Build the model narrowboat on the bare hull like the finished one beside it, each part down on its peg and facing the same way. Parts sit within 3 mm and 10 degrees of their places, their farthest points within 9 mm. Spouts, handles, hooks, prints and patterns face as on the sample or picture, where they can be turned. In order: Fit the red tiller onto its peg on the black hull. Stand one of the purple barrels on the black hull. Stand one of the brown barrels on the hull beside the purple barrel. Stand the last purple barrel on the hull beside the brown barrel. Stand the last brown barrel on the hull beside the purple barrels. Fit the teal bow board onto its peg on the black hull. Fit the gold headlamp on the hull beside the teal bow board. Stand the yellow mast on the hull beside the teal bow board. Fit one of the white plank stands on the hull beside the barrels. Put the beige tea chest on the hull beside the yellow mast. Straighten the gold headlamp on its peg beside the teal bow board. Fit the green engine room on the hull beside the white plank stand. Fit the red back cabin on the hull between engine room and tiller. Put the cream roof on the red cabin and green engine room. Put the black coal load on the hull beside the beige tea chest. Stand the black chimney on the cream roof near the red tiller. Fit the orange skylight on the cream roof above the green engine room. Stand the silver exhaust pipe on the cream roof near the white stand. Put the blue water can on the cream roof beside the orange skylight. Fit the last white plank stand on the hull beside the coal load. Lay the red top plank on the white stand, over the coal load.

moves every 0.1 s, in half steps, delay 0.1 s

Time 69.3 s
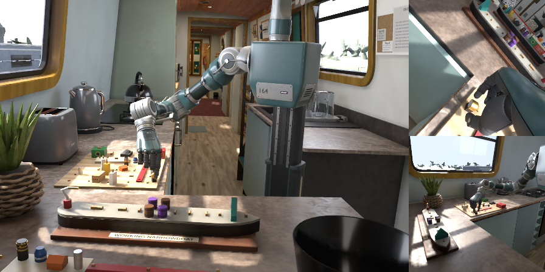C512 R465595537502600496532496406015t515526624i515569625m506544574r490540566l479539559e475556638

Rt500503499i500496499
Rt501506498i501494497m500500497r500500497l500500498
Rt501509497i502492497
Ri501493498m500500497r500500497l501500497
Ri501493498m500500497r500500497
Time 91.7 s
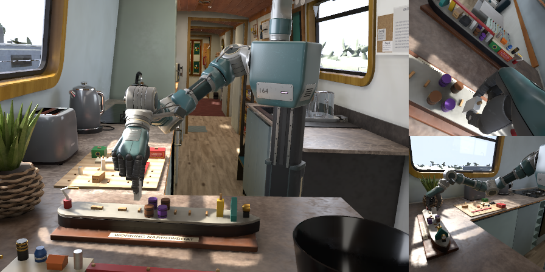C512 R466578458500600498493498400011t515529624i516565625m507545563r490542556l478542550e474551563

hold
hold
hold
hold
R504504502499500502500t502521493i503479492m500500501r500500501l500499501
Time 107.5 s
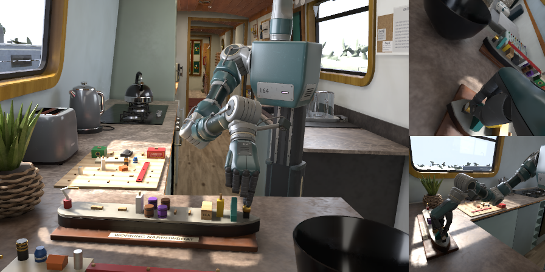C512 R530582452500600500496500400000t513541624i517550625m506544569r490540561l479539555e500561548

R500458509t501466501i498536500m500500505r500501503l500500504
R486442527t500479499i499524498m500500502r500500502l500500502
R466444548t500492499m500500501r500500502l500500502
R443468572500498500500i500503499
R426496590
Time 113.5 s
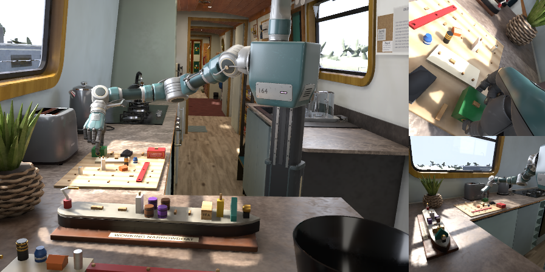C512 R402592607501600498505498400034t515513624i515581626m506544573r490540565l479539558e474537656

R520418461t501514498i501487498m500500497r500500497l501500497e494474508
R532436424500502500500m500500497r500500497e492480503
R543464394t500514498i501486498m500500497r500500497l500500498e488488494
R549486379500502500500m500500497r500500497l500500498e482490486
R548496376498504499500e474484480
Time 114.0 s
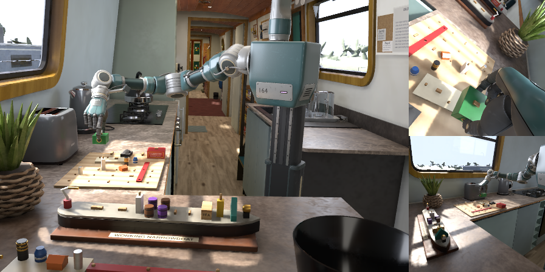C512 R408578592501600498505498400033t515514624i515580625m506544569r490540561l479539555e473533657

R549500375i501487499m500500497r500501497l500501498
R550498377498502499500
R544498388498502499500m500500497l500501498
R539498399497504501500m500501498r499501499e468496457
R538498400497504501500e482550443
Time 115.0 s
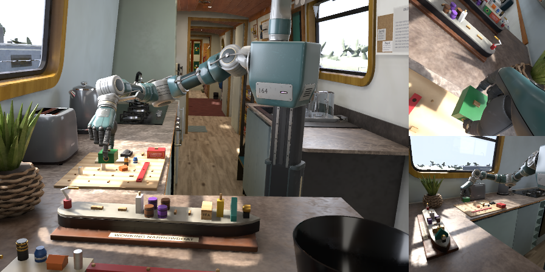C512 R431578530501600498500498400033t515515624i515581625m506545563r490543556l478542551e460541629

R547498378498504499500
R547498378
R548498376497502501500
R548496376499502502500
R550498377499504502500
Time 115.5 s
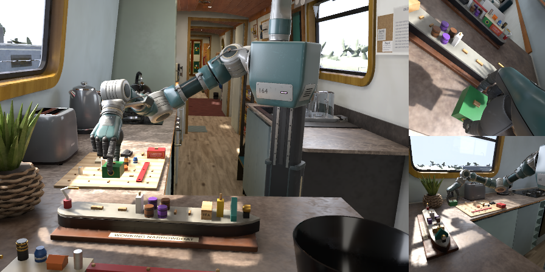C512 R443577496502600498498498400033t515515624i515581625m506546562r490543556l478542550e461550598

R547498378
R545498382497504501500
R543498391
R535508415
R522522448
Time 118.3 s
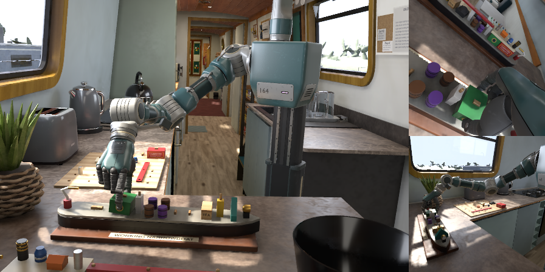C512 R458585456500600498494498400033t517515624i516579625m506545563r490543556l478542551e474549561

R501498503t499500500i501500500
R500496504t500499500i501501500
R503496504t499499500i500501500
Rt500498500i500502500
R504494502t499494499i500505500m500500502r500499501l500499501
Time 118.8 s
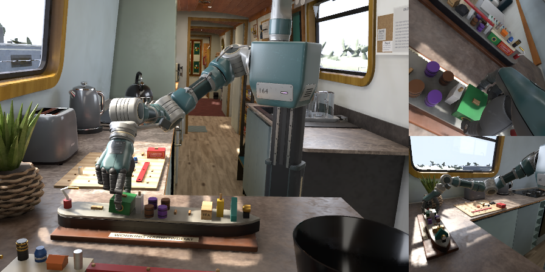C512 R457585457501600499494499400036t517512624i516582625m506545563r490543556l478542551e473549561

R502486501t499494500i500506500m500499505r500500503l500500503
R498474499503498499500t498497500i499504500m500500506r500498506l501498505
R498470499504498500500i499500500m500500506r500499503l501499503
R498472499t499501500i499497500m500500505r500497504l501498503
R500484500t500501500m500499504r500498504l501499503
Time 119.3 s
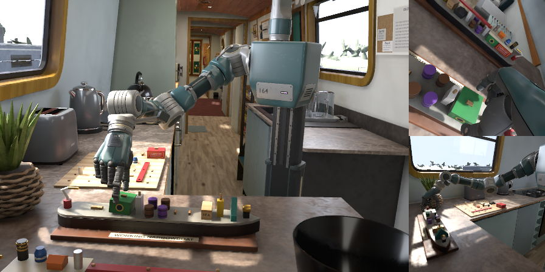C512 R456580457501600501495501400044t515507624i515587625m506544570r490541561l478540556e472547560

R502494501t500501500m500499503
Rl500500502
Rr500501501
R504498500t500502500i500497500r500501501l500500501
R504498500502498501500t500508500i500492500
R504496500t500512500i500488500
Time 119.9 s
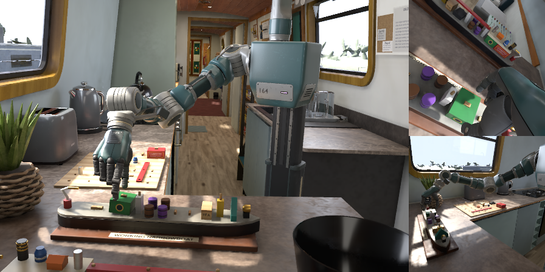C512 R456579456500600501495501400037t515510624i515582625m506543574r490540566l479539559e472546559

Rt500511500i500488500
Rt500509500i500495500
Rt500507500i500495500
Rt500507499i501489498m500500499r500500499l500500499
Rt500499500i500498500m500501500r500500501l501500500
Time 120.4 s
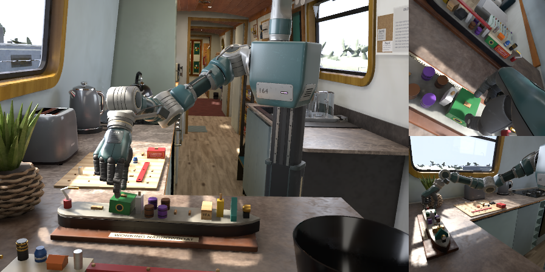C512 R456579456500600501496501400017t515524624i515570625m506543574r490540566l479539560e472545559

Rt500504499i500496499r499500500
Rt501516496i502486496m500500498r500500498l500501498
Rt500502500i500498500m499500500r499500500l499500500
R503506499t500495502i499507502m500500501r500500501l500500501
R503512499t499491502
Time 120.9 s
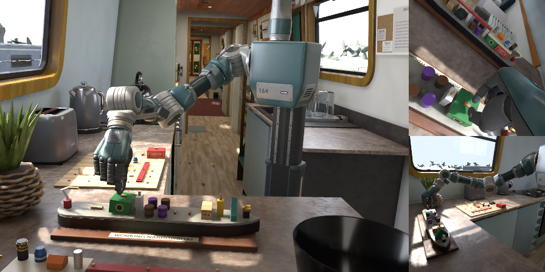C512 R456579456500600501496501400005t515532623i516560624m506544573r490540565l478539559e472545559

R502518501
R499520502t500498500
R498528504
R499532502t500498501i499503500
R501532503t500498501i499504500
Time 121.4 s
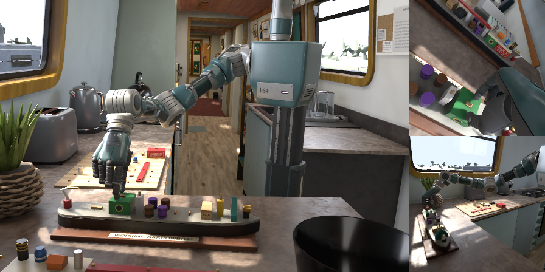C512 R455581456500600500496500400013t514527624i515566625m507544574r490540566l479539560e473546559

Rt501498501
Rt501498501i500505501
R503528504502498501500i500506502
hold
Rt500497501i499507502
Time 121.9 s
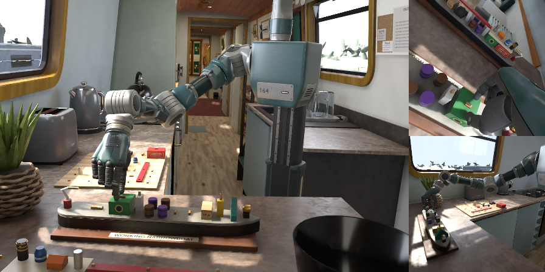C512 R455581456500600500496500400013t515526624i516566625m507544574r490540566l479539560e473545558

R504528502i499507501
R504526502t500494501i499510501
R504514502t500487500i499517500
R503498504t500480500i499523499
R503480511t501473499i500529498
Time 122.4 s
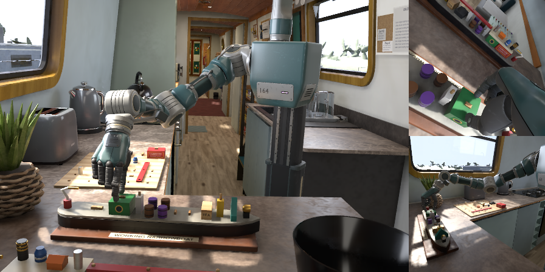C512 R455581456500600501497501400023t515522624i515577626m507544574r490540566l479539560e473545558

R505462525t500479499i500510500
R507468560t500495500i501498501
R506488593t499504500i500493501
R505504617t500506500
R505506629500498500500t500504500i500498500
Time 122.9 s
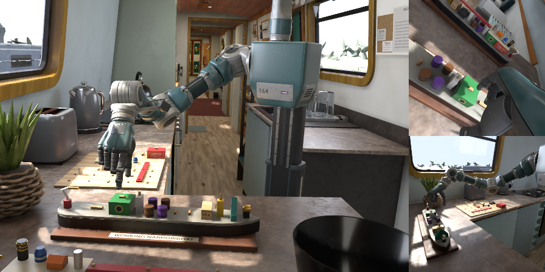C512 R456576470499600501496501400048t515503624i515589625m507544574r490540566l479539560e468549569

R507508634e474514633
R507508634501498498500
R507508634501498498500
R507510634501496498500
R507508634
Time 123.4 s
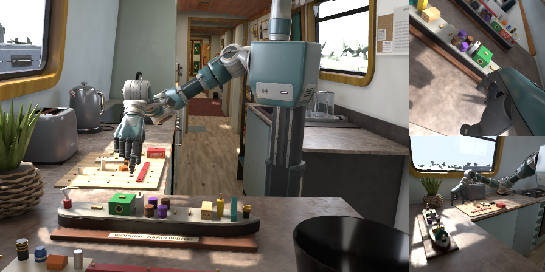C512 R456578506499600500498500400045t515506624i515588625m507544574r490540566l479539560e462552605

R505508631
R506506615
R507506600500498500500
R506506589e499374594
R504504570501498498500e488344563
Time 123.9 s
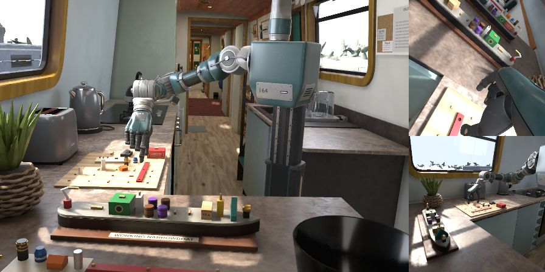C512 R457580537500600499499499400045t515506624i515588625m507544574r490540566l479539560e463536640

R506502553e482316522
R506504546501498498500e482306486
R502502548
R507504548
R502500557
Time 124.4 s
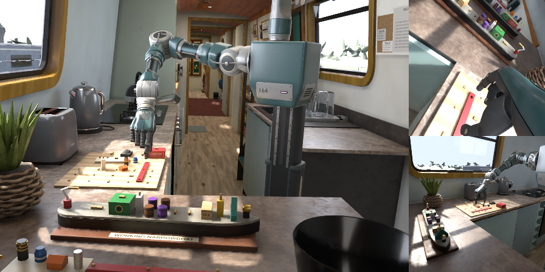C512 R457581552500600500501500400045t515506624i515588625m507544574r490540566l479539560e460491645

R503502569
R504504574
R505504577
R506506580
R506506580500498500500
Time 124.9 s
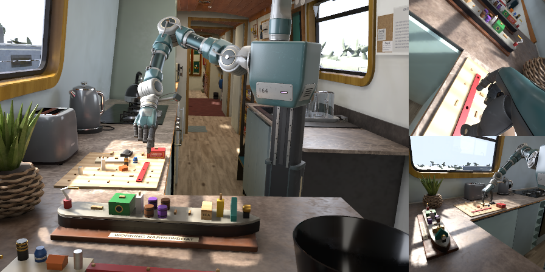C512 R457581571500600499501499400045t515506624i515588625m507544574r490540566l479539560e468477651

R506506584
R506506602
R506508620500498500500
R507508621
R508510607498498499500e575514548
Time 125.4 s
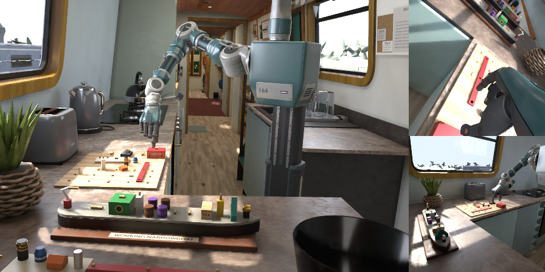C512 R458583598500600498502498400045t515506624i515588625m507544574r490540566l479539560e487480670

R504522570e537516524
R500532534e508522511
R499526511
hold
hold
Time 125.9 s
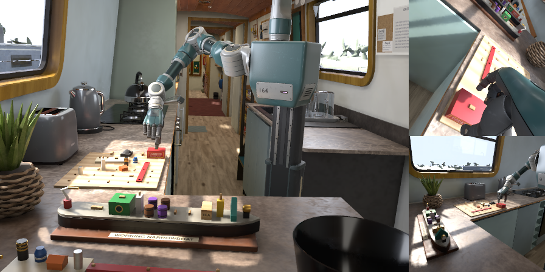C512 R458589612501600497503497400045t515506624i515588625m507544574r490540566l479539560e497484678

hold
hold
hold
R500500496
hold
hold
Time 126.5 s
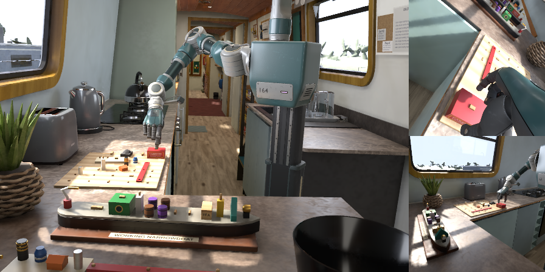C512 R458589611501600498503498400045t515506624i515588625m507544574r490540566l479539560e496484677

hold
R497512496502500501500
R493524496502498501500
R493528496502498501500
R497524496
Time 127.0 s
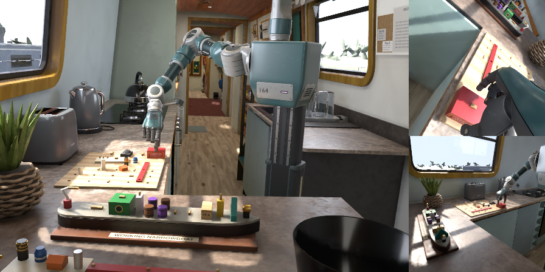C512 R457592611500600498503498400045t515506624i515588625m507544574r490540566l479539560e494486677

R504514497
R503504499
hold
hold
Rt500503500i500497500
Rt500509500i500492500
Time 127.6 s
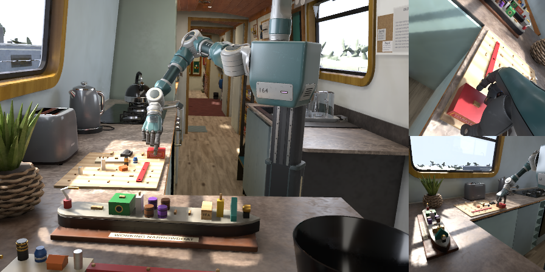C512 R457595611500600499503499400045t515506624i515588625m507544574r490540566l479539560e493488676

Rt500502500i500499500
Rt500506500i500495500m500500499r500500499l500500499
Rt500501500i500498500m499500500r501500500l501500500
Rt500504500i500495500r500500501l501500500
Rt500501500i500498500r500500501
Rt500506500i500493500m500500499r499500498l500500499
Rt501511499i501488499m501500497r500500497l500500497
Rt501513499i501487499r500500497
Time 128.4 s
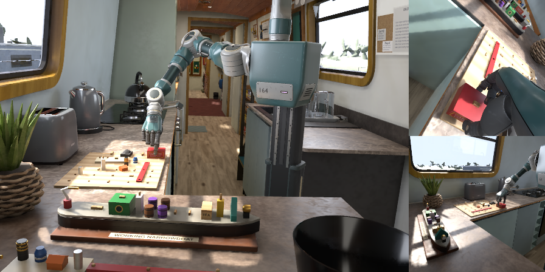C512 R457595611500600499503499400035t515512624i515581626m506544574r490540566l479539559e493488676

Rt501515498i501486498m500500497r500500497l501500497
Rm500500497r500500497
R500496496m500500497r500500497l501500498
R500486487m500500497r500500497l500500498
R500476473
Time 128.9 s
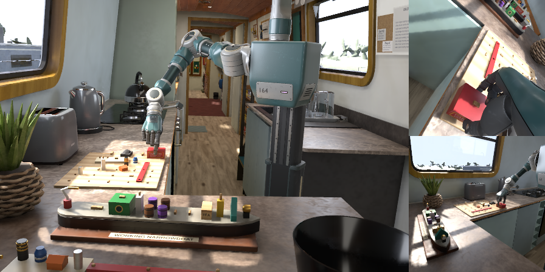C512 R457594611500600499503499400033t515514624i515580626m506544568r490540561l479539555e492487676

R497474445m500500497r500501497l500500498
R494478416500502500500
R490482393m500500497l500501498
R489480382
R490478376500502500500m500501498r499501499l500501499
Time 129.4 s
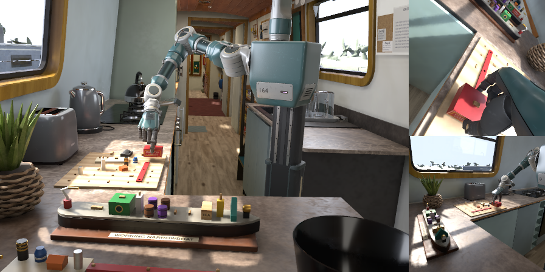C512 R455589595500600499503499400033t515514624i515580626m506544565r490541557l479540552e483485669

R491478374e427506428
R494478373e435528435
R494478373t500514498r500502499l500501499
R491476374499504502500
R490476376
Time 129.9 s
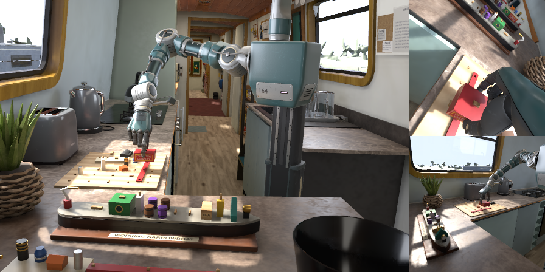C512 R452584561501600500502500400033t515514624i515580626m506545563r490542556l478541551e465491652

R489476377499504502500
R489478377
R491478378499502502500e478616403
R491478378499502502500e481590389
R491478378499502502500e486568380
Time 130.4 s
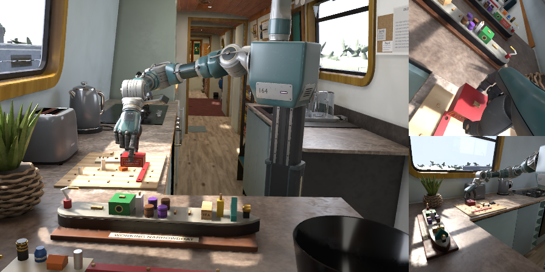C512 R449579529500600500499500400034t515514624i515580626m506545563r490543556l478542550e457526634

R493480379
R493478379499502502500
R493478379
R491478378497502501500
R491480378497504501500
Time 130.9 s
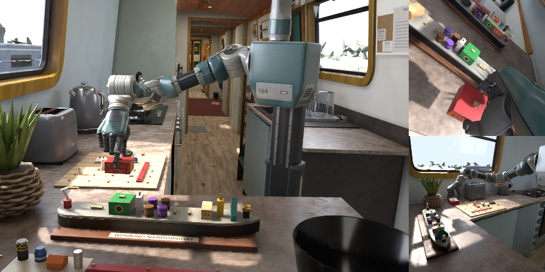C512 R446574495500600500497500400034t515514624i515580626m506545563r490543556l478542550e455539600

R490480380
R491480383499502502500
R492492394499502502500
R493508413
R494526450
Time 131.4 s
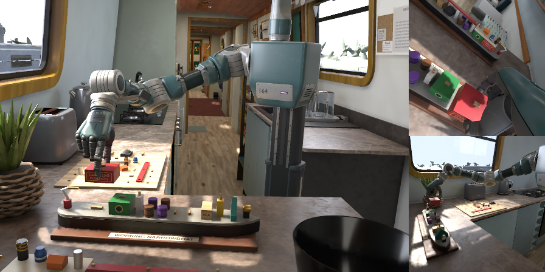C512 R443570461500600500495500400034t515514624i515580626m506545563r490543556l478542550e464534562

R498536483
R499528502
hold
hold
hold
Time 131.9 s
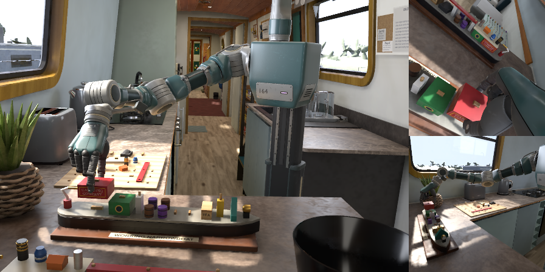C512 R442575457500600500495500400034t515514624i515580626m506545563r490543556l478542550e466535560

hold
hold
hold
R505498503
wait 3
R503500504500502500500t501524496i503476495m500500501r500500501l500500501
R501504503499502497500t503538490i505463489
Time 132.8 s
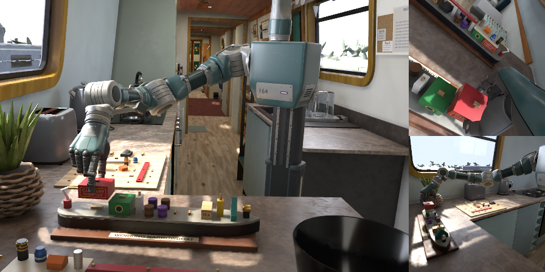C512 R442576457500600499495499400034t515514624i515580626m506545563r490543556l478542550e466535560

R501514503t504543487i506458486
R504522502t504543486i504458485
R504526502t504542487i506459486m500500499r500500499
R504526502t504536490i506464489
R504520500t504531492i501468491l501500499
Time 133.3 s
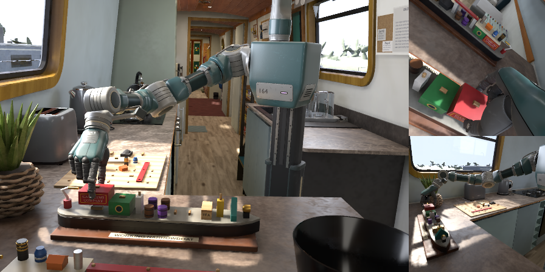C512 R442580457501600499494499400032t513515624i518579626m506545563r490543557l478542551e467537560

R506512501t505527494i500472493
R504508502t504523496i500476495
R504510502t503520496i501479496
R504518502t502518497i501482497
R502526501i502483497
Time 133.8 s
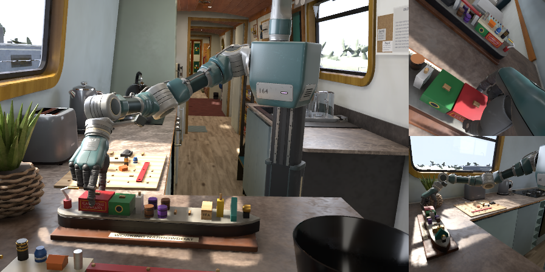C512 R442584457501600499494499400033t515514624i515579625m506545563r490543556l478542551e467539560

Rt502526495i503476495
Rt503535491i504466491
R503512504t503539489i504464489
hold
R503512504502502501500t502529494i504473494
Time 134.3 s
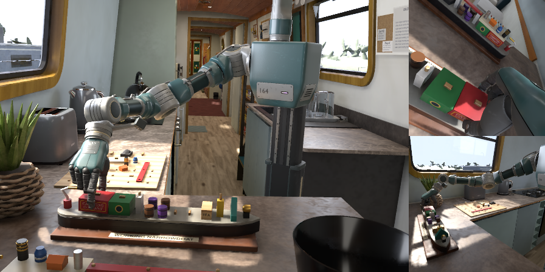C512 R442586457501600498494498400033t515514624i514578625m506545563r490543556l478542551e468539559

R501506503t501510499i502490499
R501498503t500499500i501500500
R503498504t500499500i500501500e495492502
Rt500499500i500502500
Rt500498500i500502500
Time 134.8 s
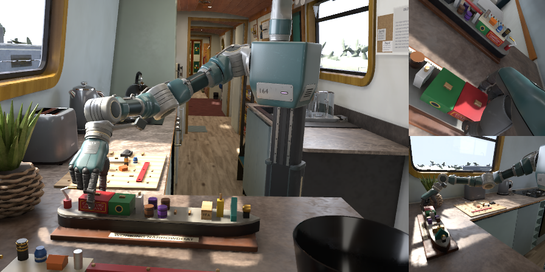C512 R442586457501600499494499400036t516511624i514581625m506545563r490543556l478542551e467538560

R504494502t500495500i500505500m500500502r500499501l500499501
R499482502502498501500t500497500i501505500m500499506r500499502l500499503
R493468501i501503500m500498507r500498506l500498506
R490466502502498501500m500499507r500499504
R491472504502498501500i500499500m500500505r500497504l500500502
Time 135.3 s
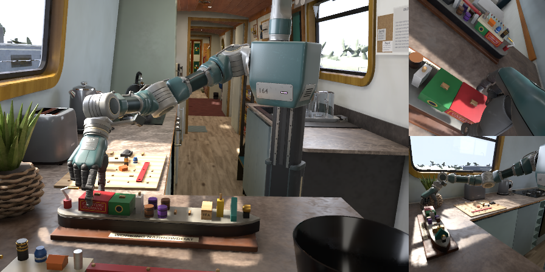C512 R441583457500600500494500400042t516508624i515586625m506544568r490541559l478540554e467536559

R495482502m500500504r500498503l501500502
Rm500500502r500499503
hold
Rr500501501l500500502
Rt499503500i500496500r500501502
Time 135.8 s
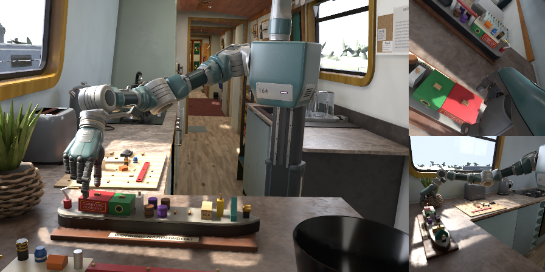C512 R439579457500600501495501400041t516508624i515585625m506543574r490539564l479539558e466534559

Rt499508500i500491500
R504500505t500512500i500487500
Rt500511500i500488500
Rt500509500i500496500
Rt500503500i500496500
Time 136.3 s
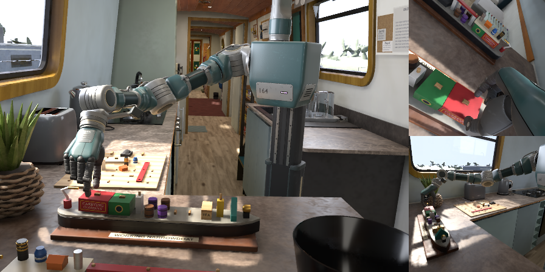C512 R439579458500600501495501400022t515520624i515571625m506543574r490540566l479539559e466535559

Rt500502500
Rt500499500i500500501
Rt501510498i501490498m500500499r500500499l500500499
Rt500502500i500498500m500500501r499500500l501500500
Rt501508499i501491498m500501500r500500499
R504504502t499498501i499504501m500500501r500500501l500500501
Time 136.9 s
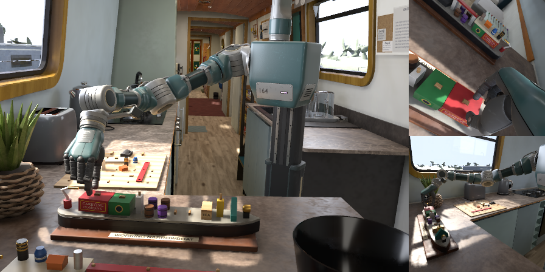C512 R439579458500600501495501400011t515528623i516565625m506543573r490540566l479539559e466535559

R504510502
R502516501
R501522503t500497500
R501528503
R502532501i500504501
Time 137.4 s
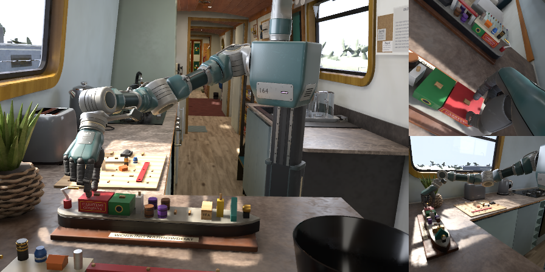C512 R439580458500600500495500400012t515527624i515566625m506543574r490540567l478539560e467535559

Rt501497501i500505501
hold
Rt500497502i499506501
R503528504i499507501
R503526504t500493501i499511501
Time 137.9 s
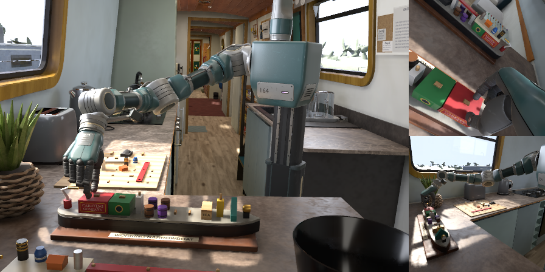C512 R439581457500600500495500400013t515526624i516565625m506543574r490540567l478539560e467535557

R503514504t500486501i499516500
R503500506t500478500i499522499
R503482513t501471499i500527498
R501464523t500481498i500510499
R498466555498498499500t500497500i501499501
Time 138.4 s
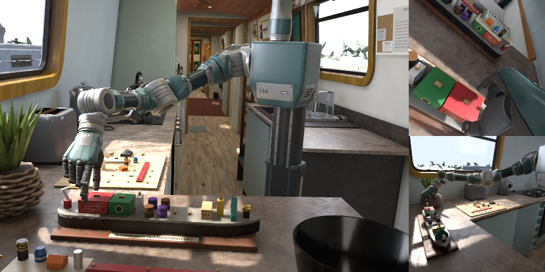C512 R438580458500600501495501400046t515506625i514591625m506543574r490540567l478539560e466535559

R493488587499496497500t499505500i500494501
R487504613499496497500i500496501
R483508624500496496500t500503500
R483510629500496496500e473508621
R486510628500494496500e480498622
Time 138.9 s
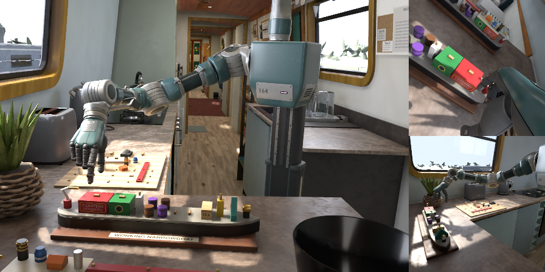C512 R435577481502600500498500400047t515504624i515589625m506543574r490540567l478539560e458540583

R486510628500494496500
R483510629500496496500
R483510629500496496500
R483510629500496496500
R484510627500496496500
